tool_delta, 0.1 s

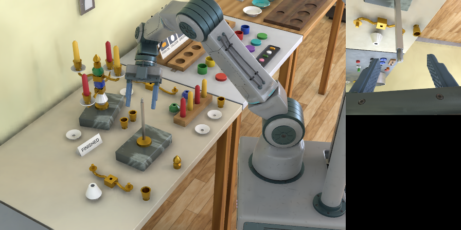R -106 933 1299, -11 75 -65, 99 0 -17, 71. Base. Camera 1153, 0 60 80, 100 1 0

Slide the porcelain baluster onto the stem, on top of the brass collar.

R451494520504500506500 B500500500
